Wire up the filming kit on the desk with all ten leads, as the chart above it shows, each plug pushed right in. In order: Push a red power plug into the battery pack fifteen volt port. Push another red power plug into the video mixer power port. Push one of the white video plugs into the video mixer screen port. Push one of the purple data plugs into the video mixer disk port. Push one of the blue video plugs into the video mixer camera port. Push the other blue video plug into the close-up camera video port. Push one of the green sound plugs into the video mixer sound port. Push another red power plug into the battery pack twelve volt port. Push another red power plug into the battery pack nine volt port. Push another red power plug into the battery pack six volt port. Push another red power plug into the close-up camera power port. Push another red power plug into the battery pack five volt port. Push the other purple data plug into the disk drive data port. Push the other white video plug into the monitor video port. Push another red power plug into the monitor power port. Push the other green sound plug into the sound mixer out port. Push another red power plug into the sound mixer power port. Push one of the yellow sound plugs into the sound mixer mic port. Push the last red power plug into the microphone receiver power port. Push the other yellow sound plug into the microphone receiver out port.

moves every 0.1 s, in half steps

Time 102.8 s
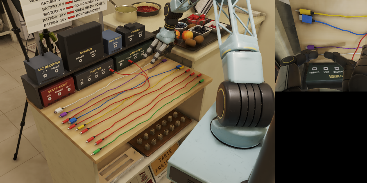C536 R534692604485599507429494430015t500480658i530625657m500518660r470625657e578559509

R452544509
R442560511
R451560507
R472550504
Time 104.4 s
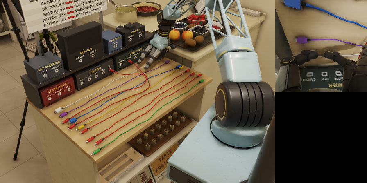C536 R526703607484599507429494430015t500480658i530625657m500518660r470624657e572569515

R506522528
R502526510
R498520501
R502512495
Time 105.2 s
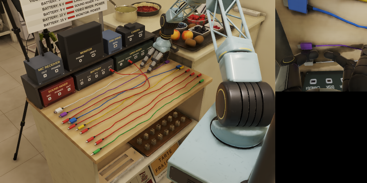C536 R531708607485599507429494430014t500481658i530625657m500518660r470625657e574571516

R534500464
R534500466
R532500465
R531498467
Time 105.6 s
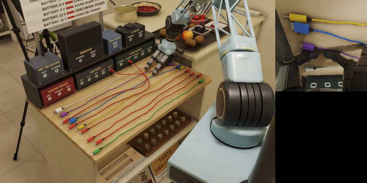C536 R538708600485599507429494430014t500481658i530625657m500518660r470625657e579565513

R517488481
R502472499
R493454505
R497442503
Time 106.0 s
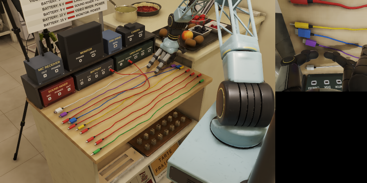C536 R539704598484599507429494430014t500480658i530625657m500518660r470625657e581561510

R503440497
R506448493
R507468495
R501488497
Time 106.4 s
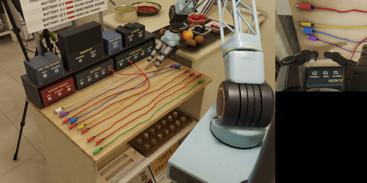C536 R540694598485599507429494430014t500480658i530625657m500518660r470625657e582555506

hold
hold
R497484503503498503500
R491472510505496507500
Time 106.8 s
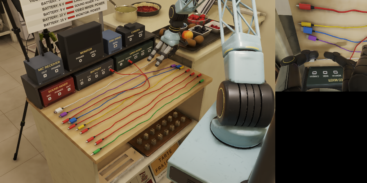C536 R540692598484598507429494430014t500480658i530625657m500518660r470625657e582554506

R480470522507492514500
R471482532509488520500
R467496538513488523500
R466502536513488523500
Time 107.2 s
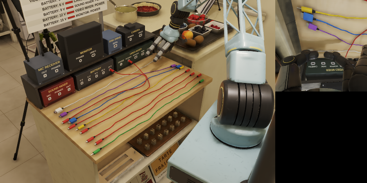C536 R535688604472595512435490424014t500480658i530625657m500518660r470625657e590557506

R470512528509490520500
R479520523506492517500
R486522514
R492514507
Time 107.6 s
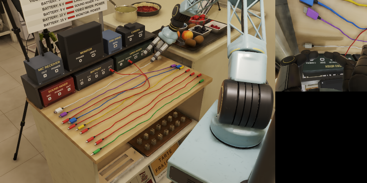C536 R530691608461591514441487421014t500480658i530625657m500518660r470625657e596565510

R495506504503500501500
hold
hold
hold
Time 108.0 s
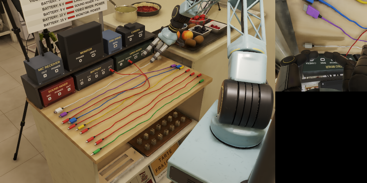C536 R529692609461591515441487420014t500480658i530625657m500518660r470625657e596565511

hold
R492506507
R483514517
R469528531
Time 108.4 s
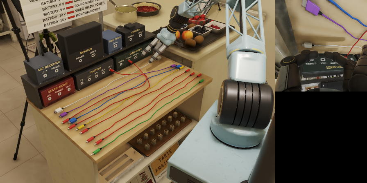C536 R527694611461591515441487420014t500480658i530625657m500518660r470625657e595567512

R460538542
R454548544
R459552540
R472544529
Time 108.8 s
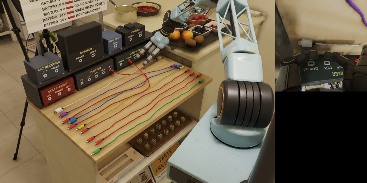C536 R519702619461591514441487420014t500480658i530625657m500518660r470625657e588579519

R483536517
R495524508
R500518500
R512510487
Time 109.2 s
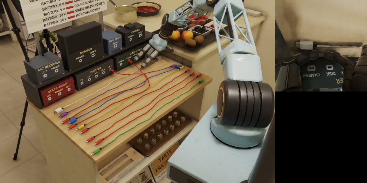C536 R517708621461591515441487420013t500481657i530625657m500518660r470625657e586585521

R524508472
R533508462
R537506461t500498502
R537506461
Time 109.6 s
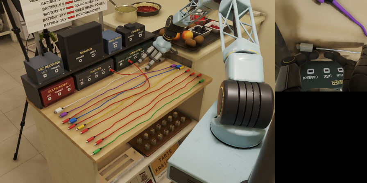C536 R522708616461591516441488420013t500482657i530625657m500518660r470625657e591580519

R535506462t500497502
R537506461
R538506463t500497503
R538506463t500497503e531482485
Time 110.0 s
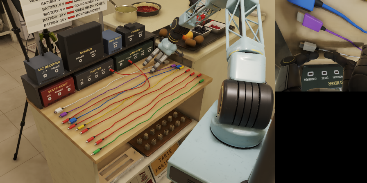C536 R530708608461591516441488420013t500481657i530625657m500518660r470625657e597575515

R532504465t500496503e527482486
R518494479e515484488
R502478493e504486492
R494458502e498478488
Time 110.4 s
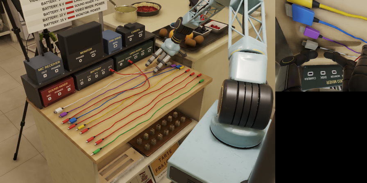C536 R533705605461591515441488420016t500478659i530625657m500518660r470625657e600571513

R496440501t500501499e498466484
R505440496t500502499e503464480
R506448493e505466479
R504468494e503480486
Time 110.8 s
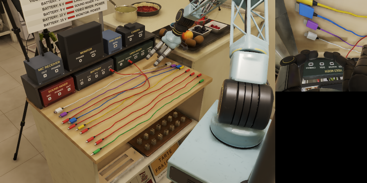C536 R534694604461591515441488421015t500479659i530625657m500518660r470625657e601564509

Rt500501499e501492496
hold
hold
R500498500500504500500
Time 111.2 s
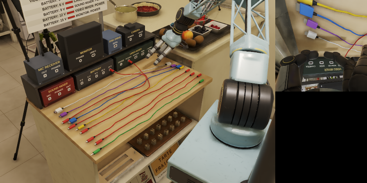C536 R534693604461591515441487420014t500480658i530625657m500518660r470625657e601563508

R500494500500512500500
R502492499499520498500
R501492497499526496500
R503492497498532494500
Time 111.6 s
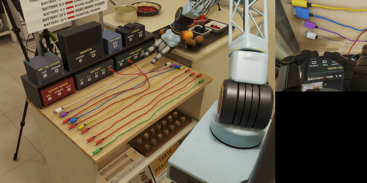C536 R534692604464591519431487429014t500480658i530625657m500518660r470625657e597559507

R505492496498536494500
R508490493496538495500
R511490490496538495500
R512490487496540495500
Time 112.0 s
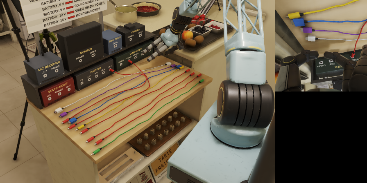C536 R536690602473593526413488452014t500480658i530625657m500518660r470625657e586551503

R514490486496540495500
R515492484495538493500
R518492485495538493500
R512492487494538496500
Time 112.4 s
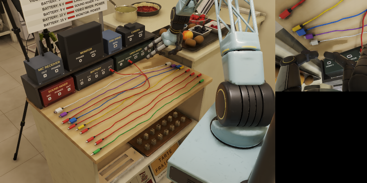C536 R540689600484594529403490479014t500480658i530625657m500518660r470625657e574545498

R511492490495538498500
R508494493494538496500
R503494497494538496500
R498492501495538498500
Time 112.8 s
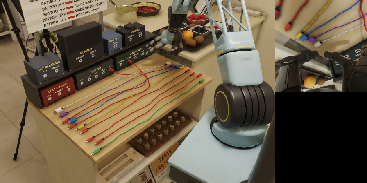C536 R541688598493596528401491506014t500480658i530625657m500518660r470625657e562543496

R501494502495538498500
R499496504495538498500e431510493
R498496505495538498500
R496494506493538498500
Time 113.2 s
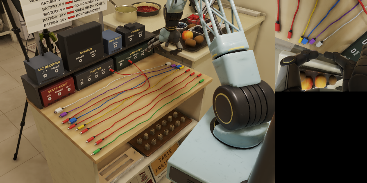C536 R541687599500597526405492530014t500480658i530625657m500518660r470625657e550544494

R498494505493540498500
R498496505494538500500
R496496506496538499500
R500496506496534501500
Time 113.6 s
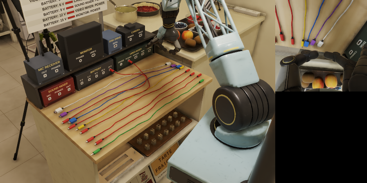C536 R541686600507598520419494558014t500480658i530625657m500518660r470625657e541547494

R496500506496528501500
R496504508496522501500
R493502509498516501500
R493504509498510501500
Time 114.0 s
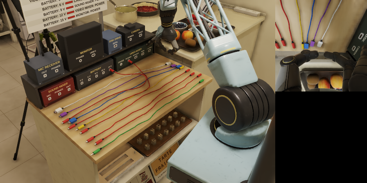C536 R540686602508598516428494570014t500480658i530625657m500518660r470625657e537551496

R494502507
R497502503500502500500
R498500501
hold
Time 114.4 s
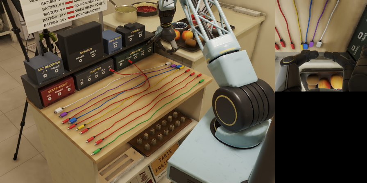C536 R539687602508598516430494571014t500480658i530625657m500518660r470625657e536552496

hold
hold
R497508499500506500500
R496520499500512500500
R496534499503522501500
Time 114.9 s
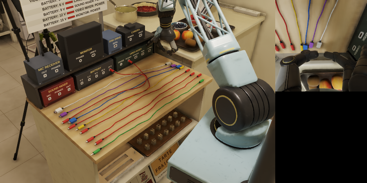C536 R539688602509598516432494574014t500480658i530625657m500518660r470625657e535554497

R496540499505530502500
R496544499505534502500
R493546498503532503500
R496550499503526501500
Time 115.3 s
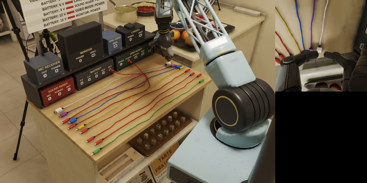C536 R538696602511598516448492585014t500480658i530625657m500518660r470625657e530560499

R497550499503516501500
R496546499
R497538499
R500526500
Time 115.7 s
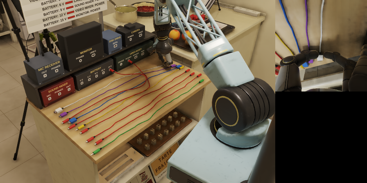C536 R537707602511598516457491590014t500480658i530625657m500518660r470625657e527565502

R500516500
R500510500
hold
hold
Rt500503501m500496500
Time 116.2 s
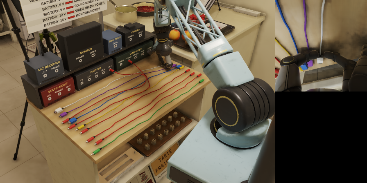C536 R537709602511598516457490590014t500480657i530625657m500518660r470625657e527567503

Rt500504501m500495500
Rm500495500
Rt500504500m500495500
Rt500504500m500495500
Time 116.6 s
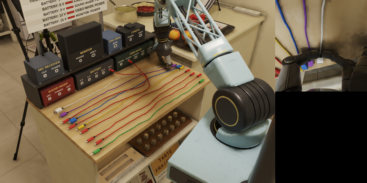C536 R537709602511598516457490590005t500484658i530625657m500512660r470625657e527567503

Rm500495500
R500504500t500504500m500495500
Rt500504500m500495500
R500500500t500499500m500499499
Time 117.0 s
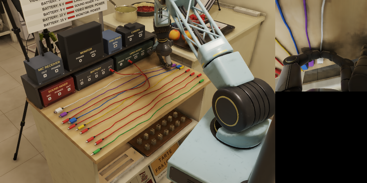C536 R537709602511598516457490590000t500487658i530625657m500508661r470625657e527567503

R500494500t500502499i500498502m500495497r500498502
R499486498t500503498i500493506m500493496r500493506
R497474497i500493506r500493506
R493464494t500503499i500492506m500496498r500492506
